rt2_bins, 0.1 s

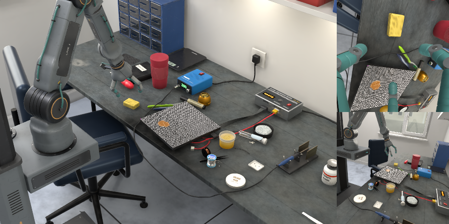R 499 121 149, 39 10 -92, 91 -19 36, 96, tips 0 -56 147, 48 28 146, -48 28 146. Camera -521 -1302 1209, 54 62 -56, 75 -66 0

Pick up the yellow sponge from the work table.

0 130 132 126 138 125 104 82 128 128 128 128 128 128 128 128 128
